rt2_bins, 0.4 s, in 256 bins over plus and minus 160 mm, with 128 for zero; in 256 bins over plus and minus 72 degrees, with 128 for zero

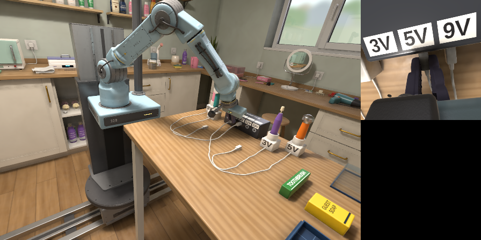R 522 392 45, -1 41 -91, 100 1 0, 11. Base. Camera 969 -249 366, -72 55 -42, 58 81 8

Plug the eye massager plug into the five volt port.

0 128 135 128 128 128 128 255 128 128 128
